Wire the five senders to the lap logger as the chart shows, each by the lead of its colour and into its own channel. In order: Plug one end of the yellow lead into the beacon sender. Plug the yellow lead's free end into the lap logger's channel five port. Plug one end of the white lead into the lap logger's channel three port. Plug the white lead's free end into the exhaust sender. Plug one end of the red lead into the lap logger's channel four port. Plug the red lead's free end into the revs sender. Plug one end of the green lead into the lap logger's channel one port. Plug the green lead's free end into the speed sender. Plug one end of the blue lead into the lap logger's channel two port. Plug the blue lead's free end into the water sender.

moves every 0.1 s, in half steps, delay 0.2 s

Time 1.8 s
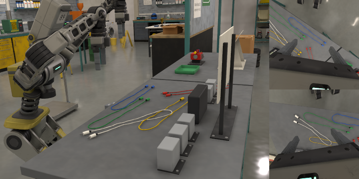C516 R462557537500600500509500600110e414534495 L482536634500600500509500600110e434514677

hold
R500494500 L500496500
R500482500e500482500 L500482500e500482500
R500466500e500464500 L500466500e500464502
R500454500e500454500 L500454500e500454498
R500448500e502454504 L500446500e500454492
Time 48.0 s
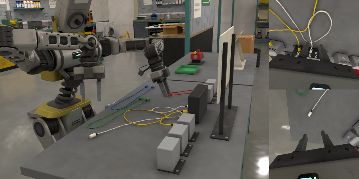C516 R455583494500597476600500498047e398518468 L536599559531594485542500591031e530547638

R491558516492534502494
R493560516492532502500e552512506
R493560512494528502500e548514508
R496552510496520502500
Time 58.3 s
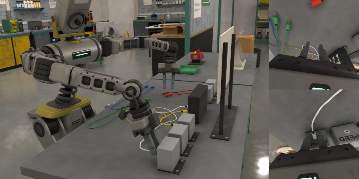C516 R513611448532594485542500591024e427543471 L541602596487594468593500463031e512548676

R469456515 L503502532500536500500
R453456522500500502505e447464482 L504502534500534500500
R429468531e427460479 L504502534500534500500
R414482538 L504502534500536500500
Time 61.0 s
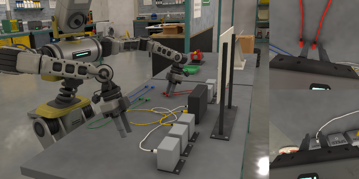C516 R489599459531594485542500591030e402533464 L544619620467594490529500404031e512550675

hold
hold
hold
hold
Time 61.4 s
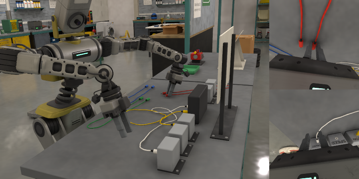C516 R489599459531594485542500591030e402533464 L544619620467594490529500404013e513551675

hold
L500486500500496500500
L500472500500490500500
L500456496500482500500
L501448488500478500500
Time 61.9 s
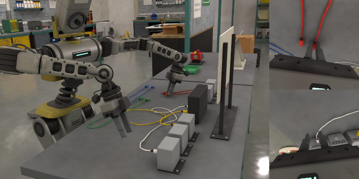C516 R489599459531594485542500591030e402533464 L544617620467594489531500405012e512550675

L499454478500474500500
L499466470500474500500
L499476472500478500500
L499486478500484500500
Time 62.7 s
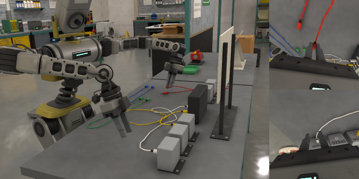C516 R489599459531594485542500591030e402533464 L544605613472594481556500417012e511548677

hold
hold
L500500502
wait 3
L500500490500492500500
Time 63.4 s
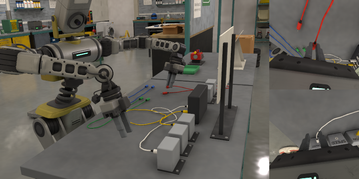C516 R489599459531594485542500591030e402533464 L544605613472594481556500417012e511548677

L499500478500482500500
L500498466500474500500
L500498458500468500500
L500500454500464500500
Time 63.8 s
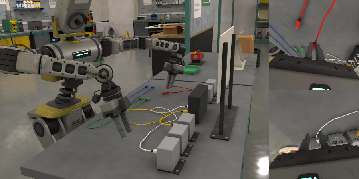C516 R489599459531594485542500591030e402533464 L544605611473594479561500421012e511549676

L500500452500462500500
L500498452500462500500
L500498452500462500500
L500500452498462500500
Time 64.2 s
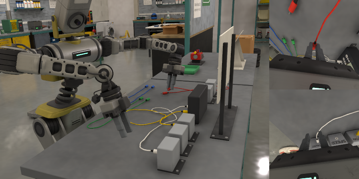C516 R489599459531594485542500591030e402533464 L544605601479594473580500439012e513549674

L500500454498462500500e513496487
L500498454500462500500e515494481
L502496452500462500500
L502498452500462500500
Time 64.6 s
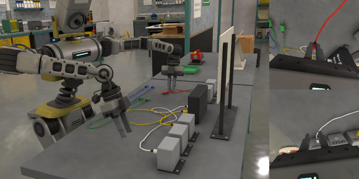C516 R489599459531594485542501591030e402533464 L544604589489594468595500468012e517549670

L502498454500462500500
L500498454500462500500
L500500454498462500500
L502500454498462500500
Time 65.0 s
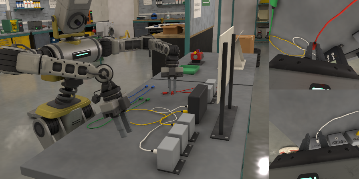C516 R489599459531594485542501591030e402533464 L544604579499594466600500496012e520549664

L502498456500462500500
L500498456500462500500
L500498456500462500500
L500498456500462500500
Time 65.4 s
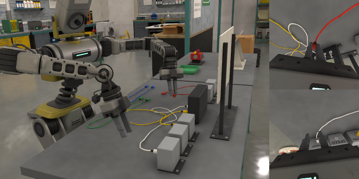C516 R489599459531594485542501591030e402533464 L545604569509594467597500525012e524549656

L502498456500462500500e518490449
L502500456500462500500
L500498456500462500500
L500498456500462500500
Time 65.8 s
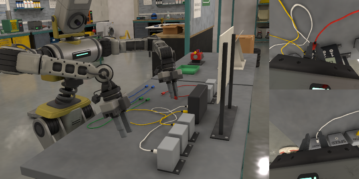C516 R489599459531594485542501591030e402533464 L545603559518594471586500551012e528548646

L500498456500462500500
L500498456498462500500
L500502458498464500500
L506514462500464500500
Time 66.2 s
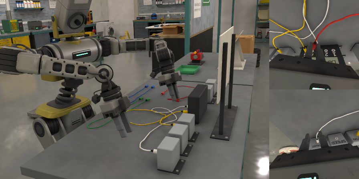C516 R489599459531594485542501591030e402533464 L545603551524594476571500571012e530548636

L511528468500466500500
L515536481500474500500
L514534493500484500500
L508520498
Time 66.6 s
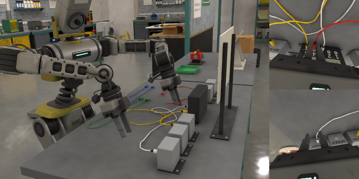C516 R489599459531594485542501591030e402533464 L546607542530594484547500588012e531550622

L502508498500498500500
hold
hold
L504500504
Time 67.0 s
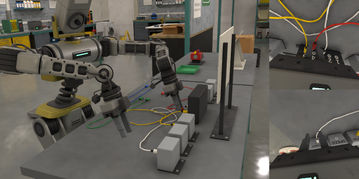C516 R489599459531594485542501591030e402533464 L548611541531594486542500591012e530552621

L508500508
L512500507
L512498503
L512498499
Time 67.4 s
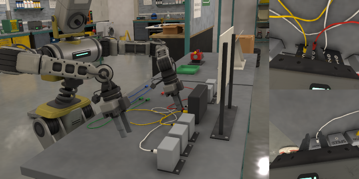C516 R489599459531594485542500591030e402533464 L549611542531594486542500591012e531552622

L512500497e500492496
L514500495
L514500495
L514500493
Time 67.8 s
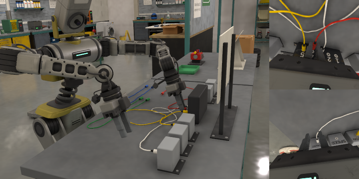C516 R489599459531594485542500591030e402533464 L552611542531594486542500591012e531551622

L514500493
L516500493
L516500491
L518500491
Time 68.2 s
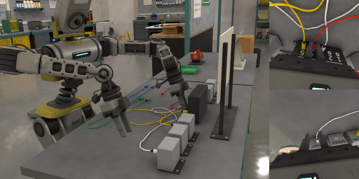C516 R489599459531594485542500591030e402533464 L554611541530594486542500591012e530551620

L520500491
L516500493
hold
R502502498
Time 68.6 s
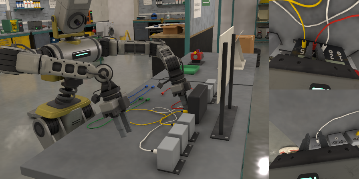C516 R489599459531594485542501591030e402533464 L556611540529595487542500591012e530551618

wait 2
L508500496
L502500498
L498500500
L496500502498500498500
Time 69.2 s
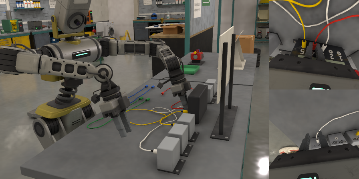C516 R489599459531594485542500591030e402533464 L556611540530594487542500591012e530551619

hold
hold
L496500502500500500515
L496500502500500500512
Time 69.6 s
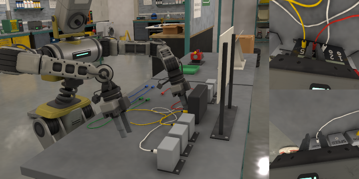C516 R490599459531594485542500591030e402533464 L556611540531594485542500591012e530551619

hold
hold
hold
hold
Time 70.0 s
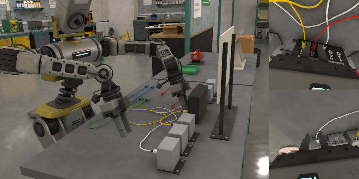C516 R489599459531594485542500591030e402533464 L555611540531594485542500591024e530551620

L492482504
L484464509
L479456519500506500500
L479460533500512500500
L482476551500524502500
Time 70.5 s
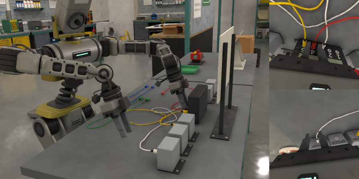C516 R489599459531594485542500591030e402533464 L554607541531594485542500591024e531550621

L487492565502532502504
L489502574502536500500e490496590
L489502574500538500500e484494591
L489502574500538500500
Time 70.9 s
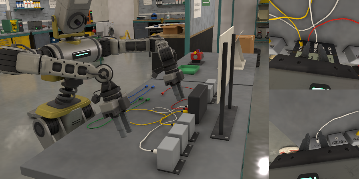C516 R489599459531594485542500591030e402533464 L549602554528594480559500581028e530547639

L487502573500536500500
L487502575500536500500
L489502576500538502500
L489502576502538502500
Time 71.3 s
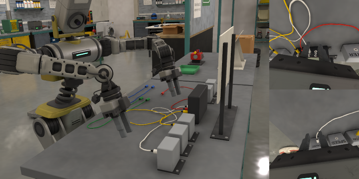C516 R489599459531594485542500591030e402533464 L547602570521594472579500561028e523548659

L489502576502536500500
L487502575500536500500
L487502575500538500500
L489502576500538500500
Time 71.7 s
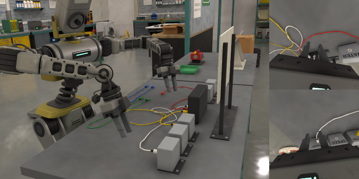C516 R489599459531594485542500591030e402533464 L544602585514594469592500540028e516548671

L489502576500538500504
L487502577502538500500
L487502577502538500500
L487502575500538500500
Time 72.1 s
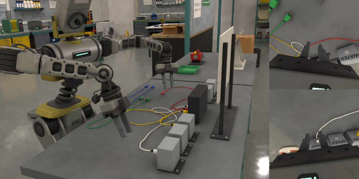C516 R489599459531594485542500591030e402533464 L541603603503594465600500509032e502547686

L487502575500538500500
L489504574500536500500e463502522
L491510568500532500503e469504519
L492520550502524500500e481502511
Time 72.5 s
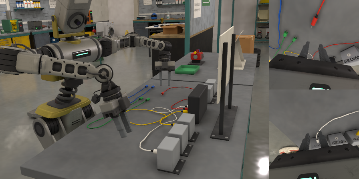C516 R489599459531594485542500591030e402533464 L538603620494594466598500481032e492547692

L495526530502514500497e492500506
L499518514500506500500e496500502
L500506504500502500500e500500500
Le500500502
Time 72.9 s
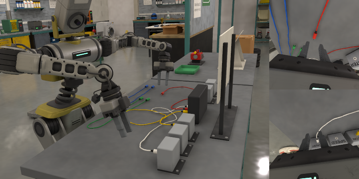C516 R489599459531594485542500591030e402533464 L537607629488594468594500467031e489547693

hold
hold
hold
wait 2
L500500498
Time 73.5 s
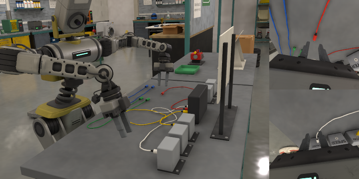C516 R489599459531594485542500591030e402533464 L537607630488594468594500466031e489547694

hold
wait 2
L500522500
L500544502
L500552502
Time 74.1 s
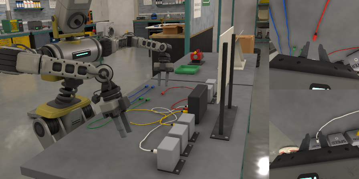C516 R489599459531594485542500591030e402533464 L537607629488594468594500466031e489547693

L500548500
L500532500
L500512500
L500502500
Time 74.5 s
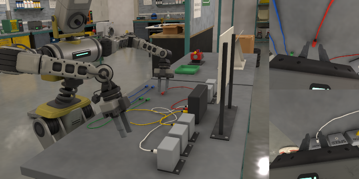C516 R489599459531594485542500591030e402533464 L537618629488594468594501466031e491547692

hold
L500500500500500500469
hold
hold
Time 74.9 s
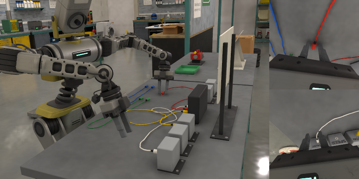C516 R489599459531594485542500591030e402533464 L537619629488594468594500466031e491547692

hold
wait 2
L500488500500494500500
L500472500500488500500
L504456500500482500500
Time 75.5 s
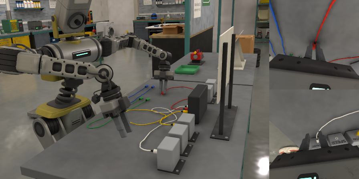C516 R489599459531594485542500591030e402533464 L537619629488594468594500466012e491547692

L512450499500478500500
L522454497500474500500
L530466497500474500500
L528478497500478500500
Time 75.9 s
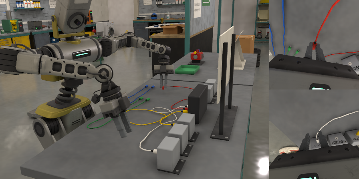C516 R489599459531594485542500591030e402533464 L539609629493594466598500480012e488546694

L520484497500484500500
L510492500
L504498500
hold
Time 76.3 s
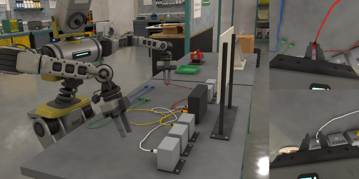C516 R489599459531594485542500591030e402533464 L544605629498594466600500495012e489546693

hold
L510500500500492500500
L520498499500484500500
L530498497500476500500
L540498496500470500500
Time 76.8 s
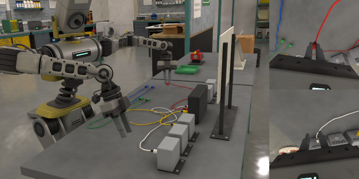C516 R489599459531594485542500591030e402533464 L545605629499594466600500498012e490546693

L546500498500466500500
L546500498500464500500
L546498498500464498500
L546496496500464498500
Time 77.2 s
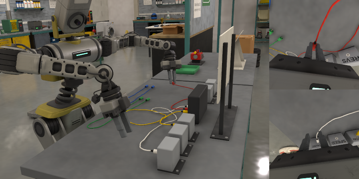C516 R489599459531594485542500591030e402533464 L553604628506594466598500519012e493546691

L546496496500464500500
L546498498500464500500
L546498500500464500500
L546498498500464500500
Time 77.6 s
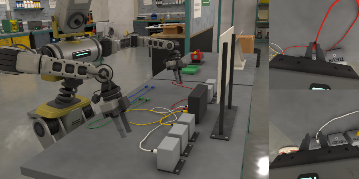C516 R489599459531594485542500591030e402533464 L563604628515594469589500545012e498547688

L546498498500464500500
L546498500500464498500
L546498500500464498500
L544500498500464500500
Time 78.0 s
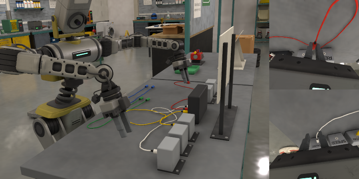C516 R489599459531594485542500591030e402533464 L573603627523594474574501568012e503547684

L542514496502466500500
L538530494502470500500
L528536495500478500500
L518532497500484498500e515500487
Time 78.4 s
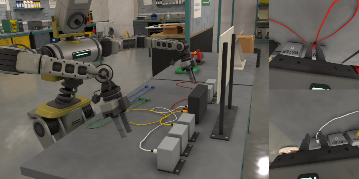C516 R489599459531594485542500591030e402533464 L583604627529594482553500585012e509548679

L508520498e508496494
hold
hold
hold
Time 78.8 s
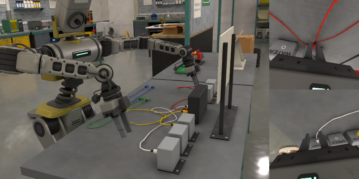C516 R489599459531594485542500591030e402533464 L587611626531594486542500591012e512549676

hold
hold
L504500504
L508500508
L510500506
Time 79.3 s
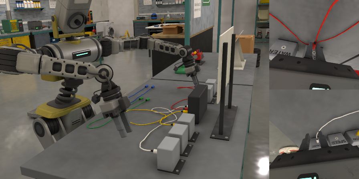C516 R489599459531594485542500591030e402533464 L587611626531594486542500591012e512549676

L512500503
L512500499
L512500497
L512500495
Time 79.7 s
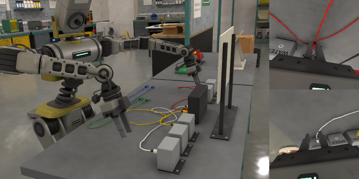C516 R489599459531594485542500591030e402533464 L590611627531594486542500591012e513549675

L514498495
L514498495
L516500493
L516500491
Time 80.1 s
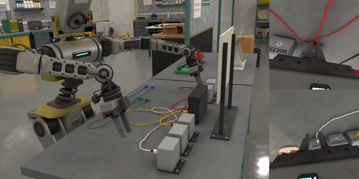C516 R489599459531594485542500591030e402533464 L593611626531594486542500591012e515549672

L518500491
L518500491
L521500489498500498500
hold
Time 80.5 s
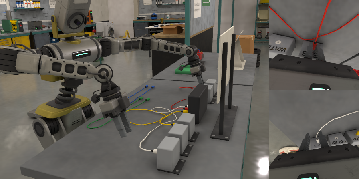C516 R489599459531594485542500591030e402533464 L595611625530594486542500591012e517550669

hold
hold
L506500496
L502500498
L498500500
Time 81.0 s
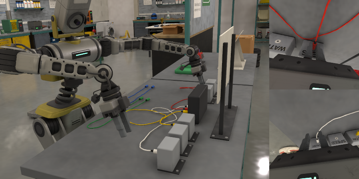C516 R489599459531594485542500591030e402533464 L595611625529595487542500591012e518550668

L496500500
hold
hold
R500500500 L496498502500500500515
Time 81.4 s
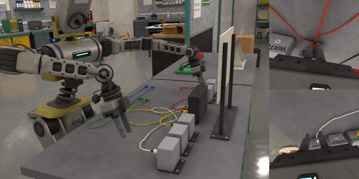C516 R489599459531594485542500591030e402533464 L595611625531594486542500591012e517550670

L496498500500500500512
hold
hold
hold
